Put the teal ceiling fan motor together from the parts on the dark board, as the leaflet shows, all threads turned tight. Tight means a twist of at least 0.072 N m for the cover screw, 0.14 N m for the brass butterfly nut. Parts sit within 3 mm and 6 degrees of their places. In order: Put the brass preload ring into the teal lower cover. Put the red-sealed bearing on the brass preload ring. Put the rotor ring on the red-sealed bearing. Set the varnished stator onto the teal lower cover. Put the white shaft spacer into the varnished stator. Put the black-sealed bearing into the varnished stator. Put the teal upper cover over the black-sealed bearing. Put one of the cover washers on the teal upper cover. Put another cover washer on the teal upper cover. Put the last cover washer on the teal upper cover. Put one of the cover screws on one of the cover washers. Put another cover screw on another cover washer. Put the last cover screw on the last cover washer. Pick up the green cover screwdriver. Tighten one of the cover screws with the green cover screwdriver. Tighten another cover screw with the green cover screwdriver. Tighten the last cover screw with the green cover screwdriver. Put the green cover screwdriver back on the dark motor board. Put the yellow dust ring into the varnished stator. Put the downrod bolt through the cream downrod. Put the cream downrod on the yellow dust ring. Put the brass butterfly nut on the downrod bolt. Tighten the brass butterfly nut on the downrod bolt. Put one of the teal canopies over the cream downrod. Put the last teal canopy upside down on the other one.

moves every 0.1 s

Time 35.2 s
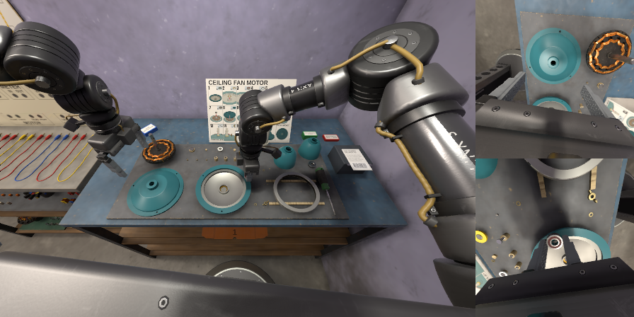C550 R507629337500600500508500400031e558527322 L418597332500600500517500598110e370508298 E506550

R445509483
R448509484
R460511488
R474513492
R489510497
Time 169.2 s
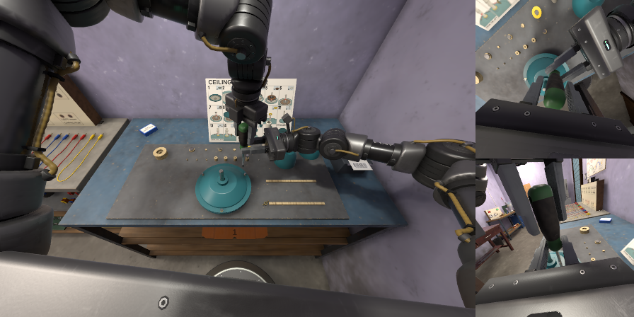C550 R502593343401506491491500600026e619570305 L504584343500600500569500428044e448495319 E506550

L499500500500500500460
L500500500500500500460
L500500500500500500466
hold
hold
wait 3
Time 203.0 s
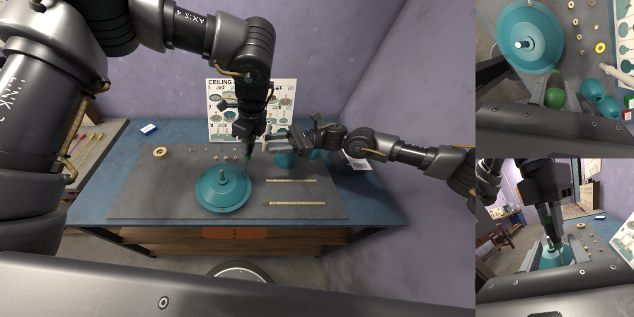C550 R523592345401506491491500600050e631567297 L508596343500600500567500574029e451505325 E506550

L499501499500563500500e503487492
L499501499500562500500
L498501499500562500500
L498501500500562500500e504487491
L498501500500562500500
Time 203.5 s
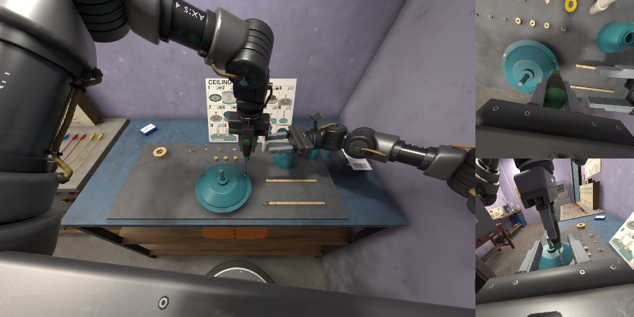C550 R523592345401506492492500600050e631567296 L507596342500600500598500481029e453500322 E506550

L499501501500562500500
L499501501500563500500
L499501501500563500500e507489490
L499501501500563499500e503494494
L499501501500559499500
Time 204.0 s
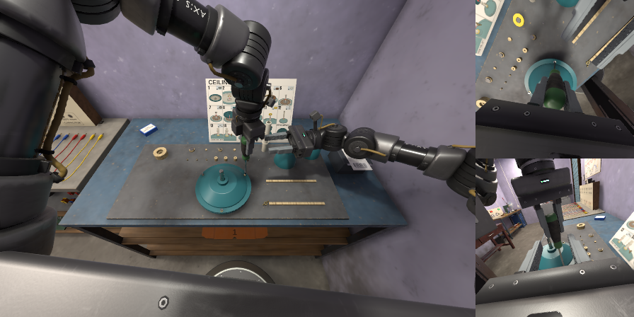C550 R523592344401506492492500600050e631567296 L506596343500600500545500410029e456495317 E506550

L500501501500540500500
L500501501500519500500
L501501500500506500500
hold
hold
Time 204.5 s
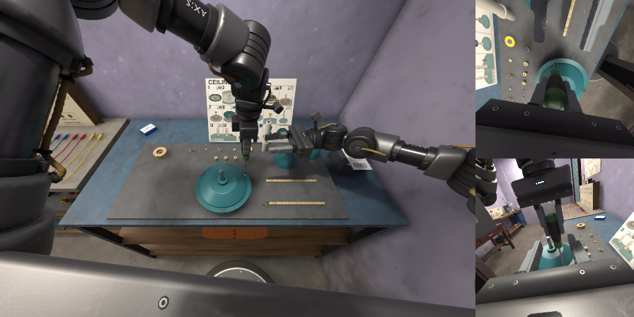C550 R523592344401506492491500600050e631567296 L506596343499600500502500400029e456494316 E506550

L500501500500497499500
L500500500500492499500
L500500500500492499500
hold
L500497500
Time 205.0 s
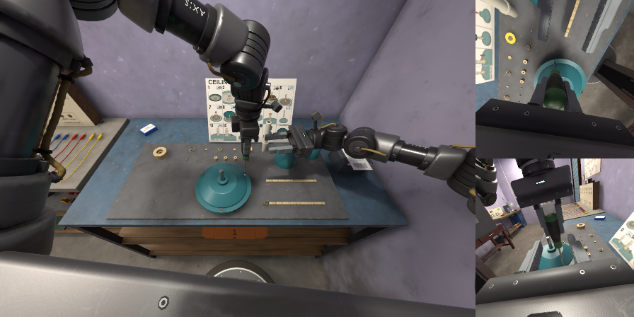C550 R523592344401506492492500600050e631567296 L506596343500600500509500400029e456494317 E506550

L500495500
L500494500
hold
hold
hold
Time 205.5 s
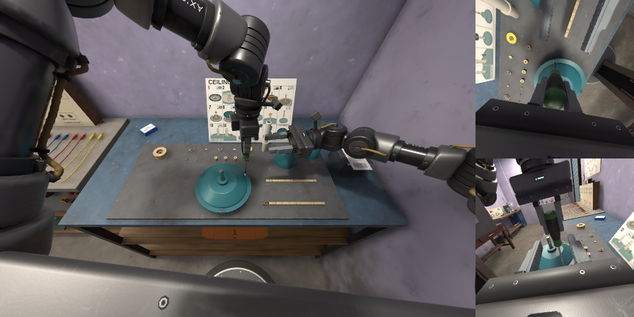C550 R523592344401506492492500600050e631567296 L506595343500600500509500400029e455493316 E506550

L498486500500496500500
L495474500500489500500
L487473500500471500500
L479484499500453500500
L473493500500440500500
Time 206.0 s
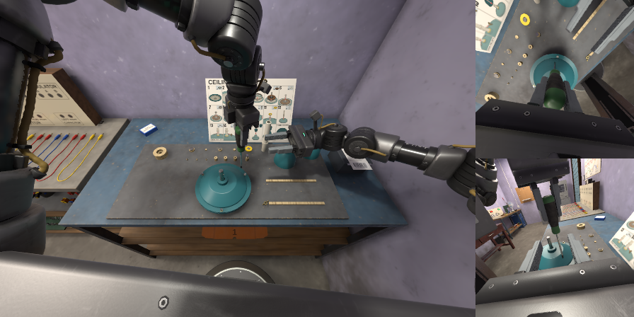C550 R523592345401506492492500600050e631567297 L501586343501600501552500414029e448490315 E506550

L471497501499437500500
L471498501499435500500e470505507
L472498500499436501500
L473497499500436501500
L472497499500435501500
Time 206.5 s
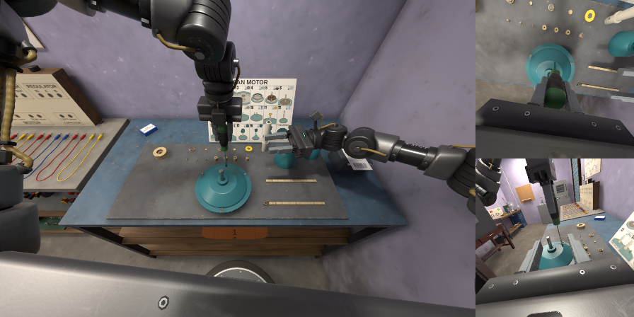C550 R523592345401506492492500600050e631567296 L487585343500600500600500504029e433493319 E506550

L472498500500435500500e470506503
L471498500500435500500e471505501
L471498500500436500500e472505500
L472497499500435500500e472507500
L473499499500436500500e473507499
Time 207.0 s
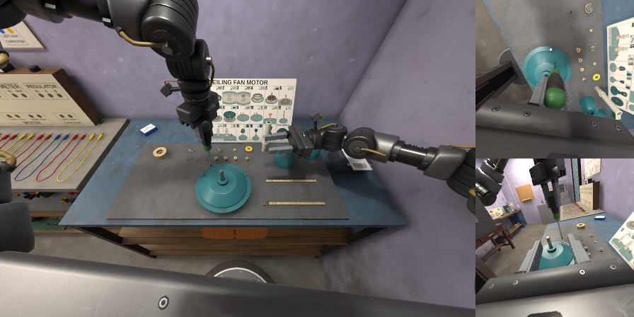C550 R523592344401506492492500600050e631567296 L473584343500600500543499590029e419496319 E506550

L474503500499441500500e476509500
L481514500499457500500
L490524500500475500500
L496520500500490501500
L500509500500497500500
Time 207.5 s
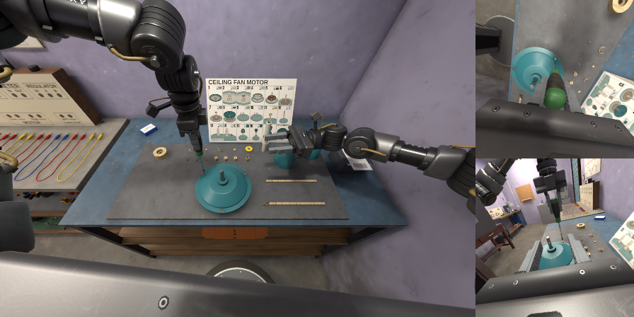C550 R523592344401506492492500600050e631567296 L467591343500600500492500600029e412502322 E506550

hold
hold
L499500499500500500500
hold
L500500500
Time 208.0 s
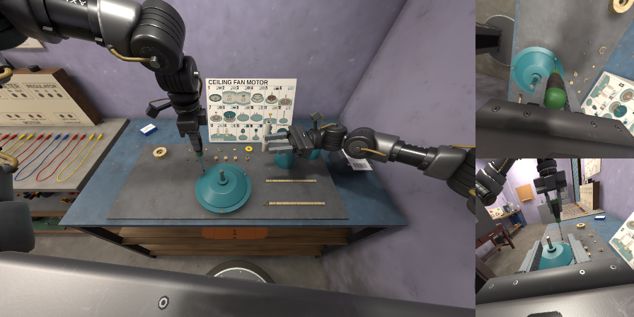C550 R523592344401506492492500600050e631567296 L467591343500600500491500600029e411503322 E506550

hold
hold
hold
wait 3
L496504500
L492509501
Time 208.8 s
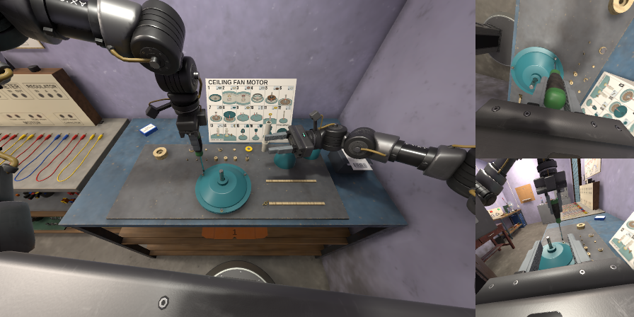C550 R523592344401506492492500600050e631567296 L466592343500600500491500600029e411503322 E506550

L492512501
L496510501
L499506500
hold
hold
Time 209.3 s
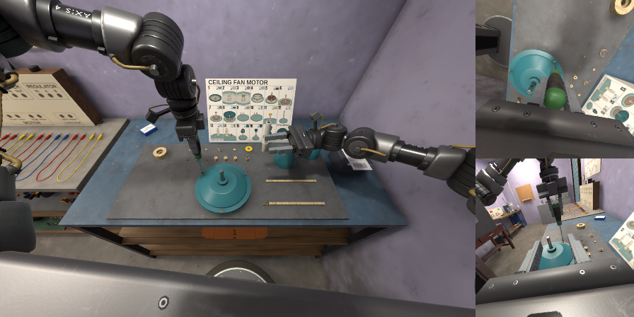C550 R523592344401506492492500600050e631567296 L464596343500600500491500600029e410505323 E506550

hold
hold
hold
L500501500
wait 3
L500502499500524500500
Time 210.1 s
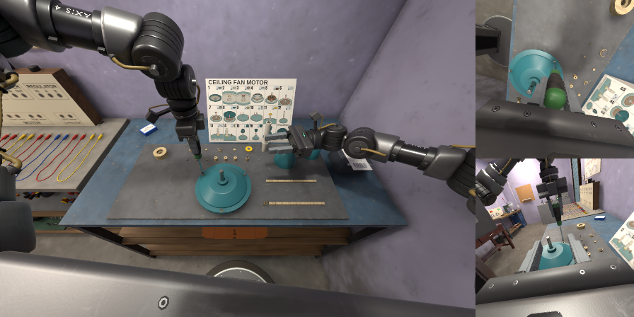C550 R523592344401506492492500600050e631567296 L464596343500600500491500600029e410505323 E506550

L500502499500547500500e503495498
L499502498500561500500
L499502499500563500500
L499502499500564500500e503493497
L498502499500564500500
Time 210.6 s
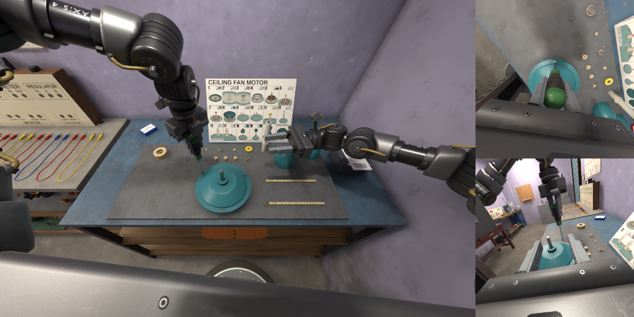C550 R523592345401506492492500600050e631567297 L464596343500600500573500569029e410503322 E506550

L498502499500565500500
L498502499501564500500
L498502500500564500500e503493496
L498502500500564500500
L498502501500564500500
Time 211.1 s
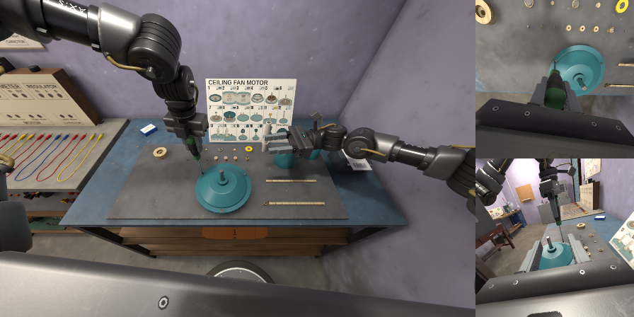C550 R523592345401506491491500600050e631567297 L464596342500600500596500471029e411500320 E506550

L498502501501565500500e503494497
L498502502500564500500
L499502502500564500500e500501500
L499502502500564500500
L499502502500564500500
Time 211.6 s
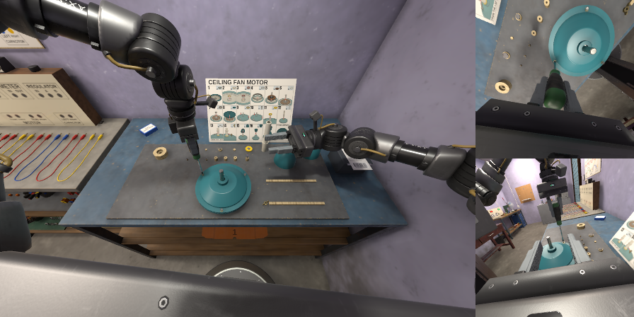C550 R523592344401506492491500600050e631567296 L463595343500600500520500402029e412498319 E506550

L499502502500564499500
L500502502500563500500e499502502
L501502502500564500500
L501502502500560500500
L500501501500541500500
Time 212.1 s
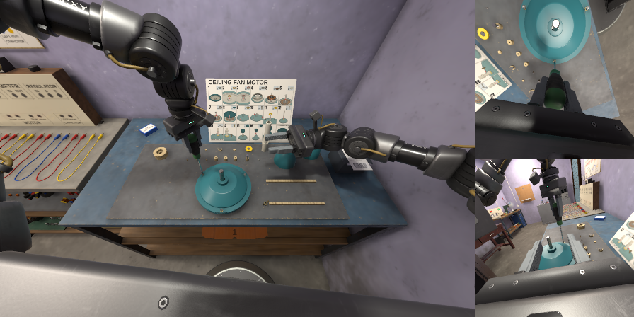C550 R523592344401506492492500600050e631567296 L463596344500600500426500433029e413498319 E506550

hold
L500501500
hold
hold
L500497500500498500500
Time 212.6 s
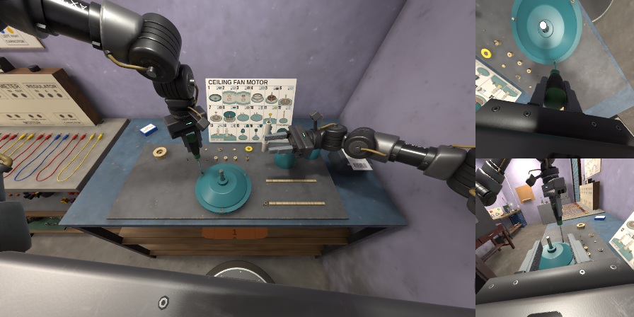C550 R523592344401506492492500600050e631567296 L463596344500600500416500445029e413498319 E506550

L499494500500493500500
L499494500500473500500
L499497499500453500500
L499499498500440500500
L500499498500436500500
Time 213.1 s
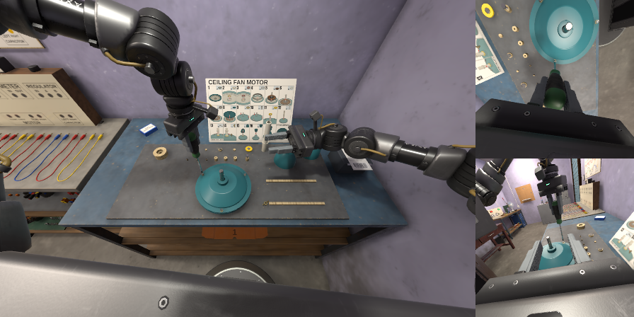C550 R523592344401506492492500600050e631567296 L463594343500600500465500406029e411499319 E506550

L500500498500435500500e496506503
L500500498500435500500
L501499498501435500500
L501500498501436500500e498505502
L501500498500436500500
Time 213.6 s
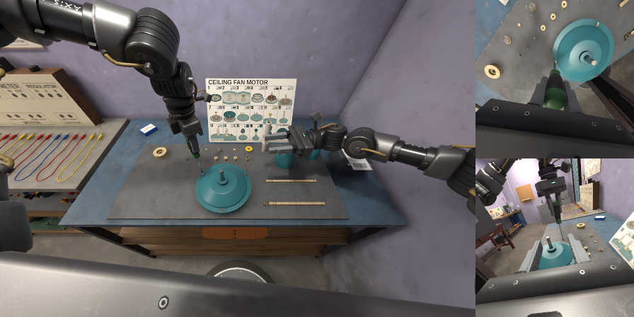C550 R523592344401506492492500600050e631567296 L463594343500600500566500425029e409502321 E506550

L501500499500435500500
L502499499500435500500
L502500500500435500500e500504503
L502500500500436500500
L502500500500436500500
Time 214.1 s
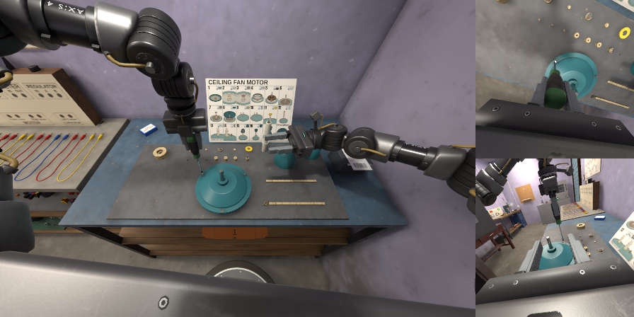C550 R523592344401506492492500600050e631567296 L464594342500600500599500511029e409505322 E506550

L502500500500435500500
L501500501500435500500e500504502
L501500502500435500500e503495498
L501499502500435500500
L501499501500435500500e501498500
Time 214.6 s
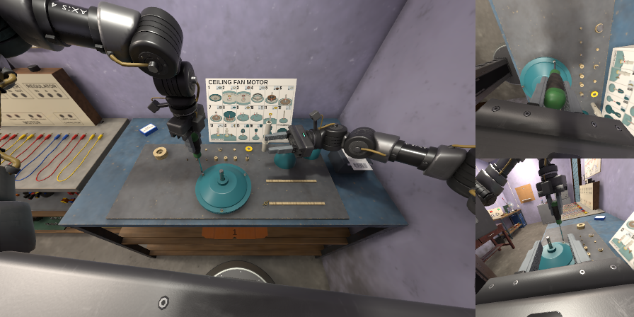C550 R523592344401506492492500600050e631567296 L464594343500600500527500596029e409505323 E506550

L500500501500435500500
L499501502500436500500
L499502502500440500500
L499504501500459500500
L500506500500485500500
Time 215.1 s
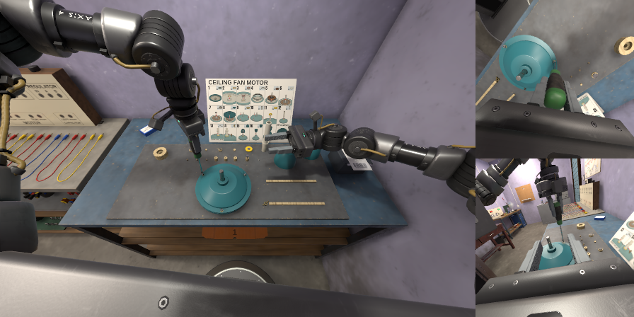C550 R523592344401506492492500600050e631567296 L464595344500600500443500582029e408509325 E506550

L500504499500520500500
L500502499500546500500
L500502498500562500500
L500502498500565500500
L500502498500566500500e503493497
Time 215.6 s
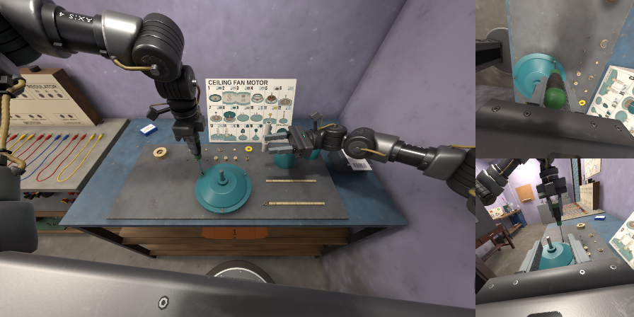C550 R523592345401506492492500600050e631567296 L464596343500600500519500598029e408509325 E506550

L499502498500565500500
L499501498500566500500
L499501499500566500500
L498501499500566500500e502493496
L498501499500565500500
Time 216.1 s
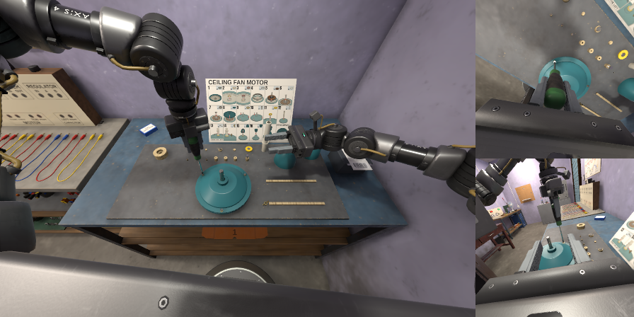C550 R523592344401506491491500600050e631567296 L464596343500600499592500539029e409506323 E506550

L498501499501566500500
L498501500501566500500e502493497
L498501501500565500500
L498501501500564500500
L498501501501565500500e503494497
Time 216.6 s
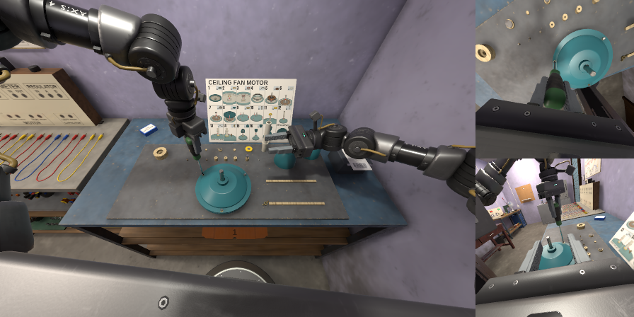C550 R523592345401506492492500600050e631567296 L463596343500600500570500429029e410503322 E506550

L499501502501566500500
L499501502500565500500
L499501502500565500500e504494497
L500501502500565500500
L500501502500565500500
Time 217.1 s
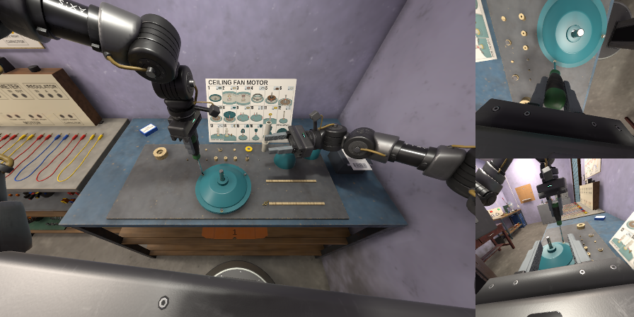C550 R523592344401506492492500600050e631567296 L463596343500600500470500405029e411499320 E506550

L501501502500565500500e506493497
L501501502500561500500
L501501501500542500500
hold
hold
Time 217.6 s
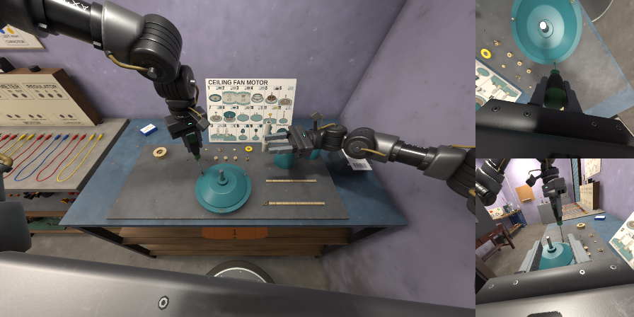C550 R523592344401506492491500600050e631567296 L463596344499600500416499446029e413497319 E506550

hold
L499497500500498499500
L499494500500492500500
L499494499500473500500
L499496498500452500500e497502500
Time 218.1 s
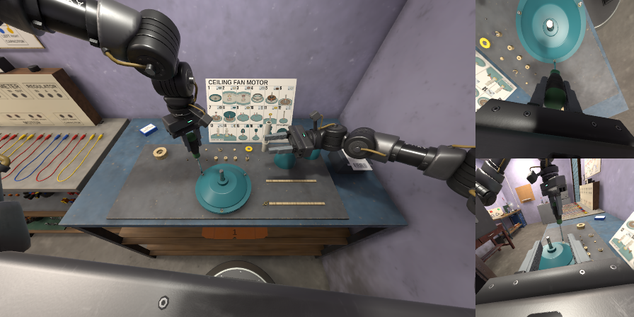C550 R523592344401506492492500600050e631567296 L463594344500600500430500428029e413497318 E506550

L500499498500439500500e495504501
L499500499500436500500
L500500498500436500500
L500499498501435500500
L501500498500436500500e498504503
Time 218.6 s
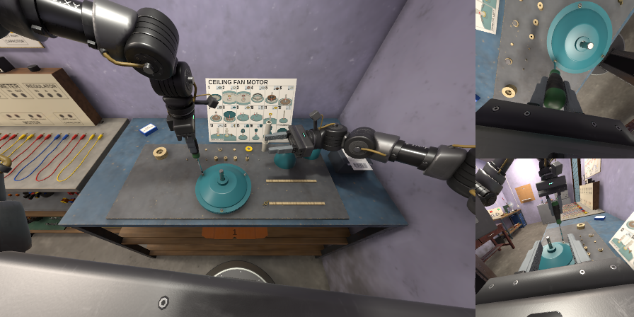C550 R523592344401506492492500600050e631567296 L463594343500600500529500404029e410500320 E506550

L501500498500436500500
L502500498500436500500
L502500499500435500500
L501500499500435500500e499505502
L501499500500435500500
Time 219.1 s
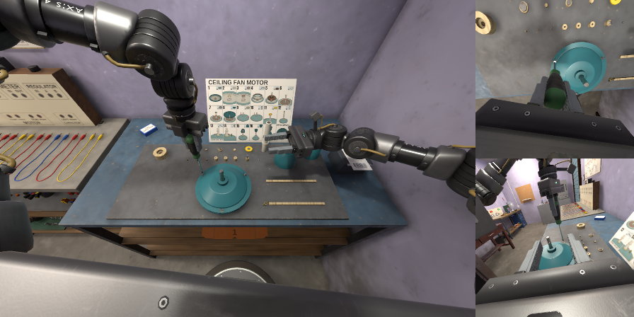C550 R523592344401506491491500600050e631567296 L463594342500600500598500479029e409503321 E506550

L502499500500436500500
L502499500500435500500
L502500500500436500500e501505503
L501500501500435500500
L501500502500435500500
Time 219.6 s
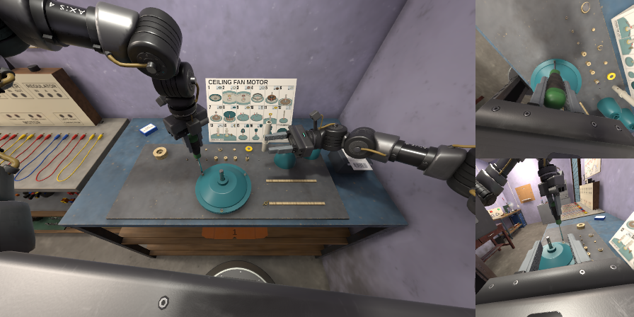C550 R523592344401506492492500600050e631567296 L464594343500600500565500576029e409505323 E506550

L501500502500436500500e500505503
L501500502500435500500e502496499
L500499501500436500500e503494498
L500500501500436500500
L499502501500439500500e498505502
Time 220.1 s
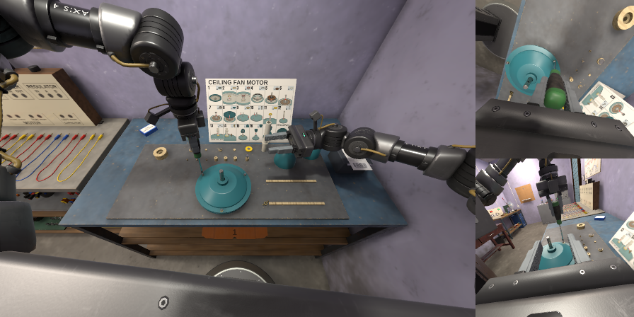C550 R523592345401506492492500600050e631567296 L464594344500600500464500593029e409506323 E506550

L499505501500459500500
L499506501500486500500
L500504499500520500500
L500502499500546500500
L500502498500561500500e504494498
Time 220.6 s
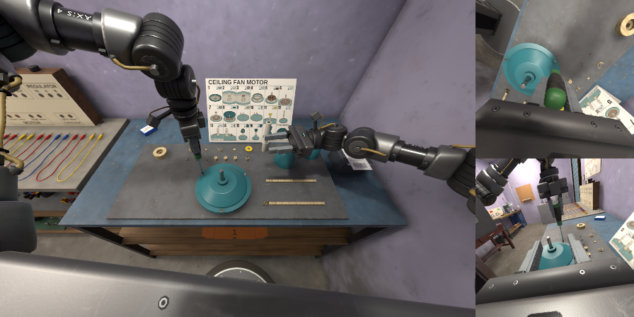C550 R523592345401506492492500600050e631567297 L464596344500600500476500597029e409507324 E506550

L500502498500565500500
L500502498500565500500
L499502498500566500500
L499501499500566500500
L498501499500566500500
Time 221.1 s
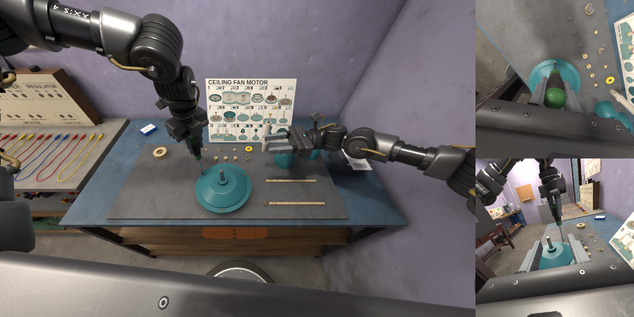C550 R523592345401506492492500600050e631567296 L464596343500600500575500566029e409505323 E506550

L498501499500565500500
L498501499500565500500e502494497
L498501500500565500500
L498501500501566500500
L498501500501565500500e503493496
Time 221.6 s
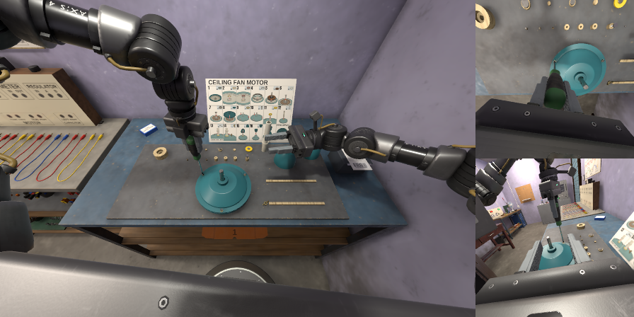C550 R523592345401506492492500600050e631567296 L463596342500600500593500464029e410503321 E506550

L498501501501565500500
L499501502500565500500
L499501502500565500500e504494497
L499501502500564500500
L499501502501564500500
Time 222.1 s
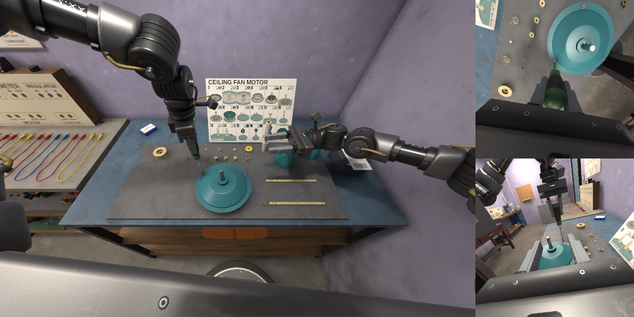C550 R523592344401506492491500600050e631567296 L463596343500600500513500401029e411499320 E506550

L500501502501565500500
L500501502500566500500
L501501502500565500500
L501501502500561500500
L501501501500541500500
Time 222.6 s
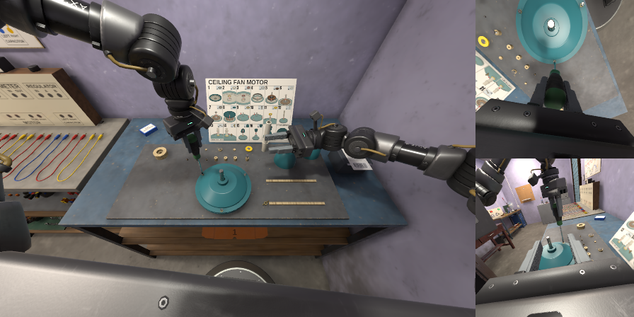C550 R523592344401506492492500600050e631567296 L463596344500600500421500439029e413497319 E506550

hold
L500501500500504500500
hold
hold
L500497500500498500500
L499494500500492500500
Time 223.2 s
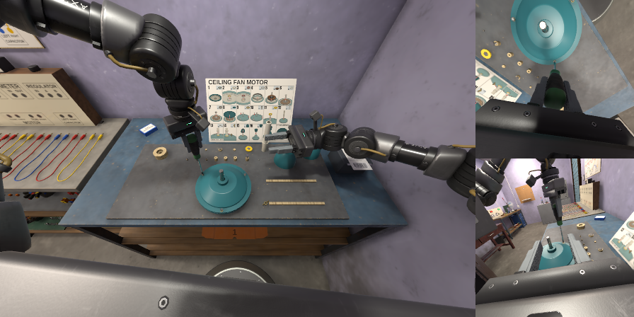C550 R523592344401506492492500600050e631567296 L463596344500600500416500446029e413497319 E506550

L499494499500472500500
L499497498500452500500e495502500
L499499498500439500500
L500499498500437500500
L500500498500436500500
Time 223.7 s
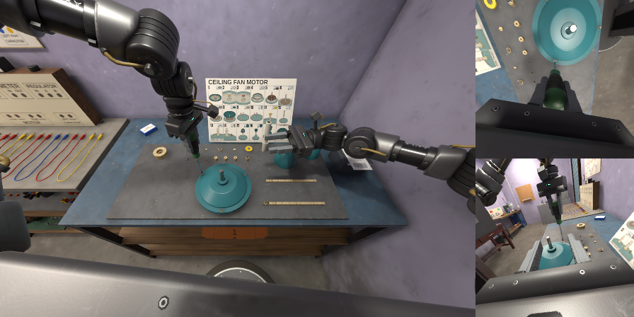C550 R523592344401506492492500600050e631567296 L463594343500600500475500403029e411498319 E506550

L500500498501435500500e497504503
L500500498500435500500
L501499498500435500500
L502500499500435500500
L502500499500435500500e500505502
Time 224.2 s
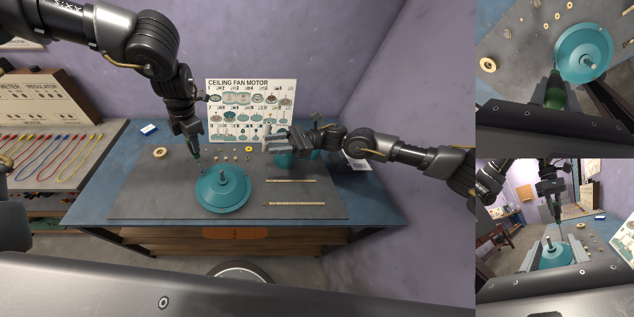C550 R523592345401506492492500600050e631567296 L463594342500600500566500425029e409502321 E506550

L502500499500435500500
L502499499500436500500
L502499500500436500500
L501500501500436500500e500504503
L501500501500436500500
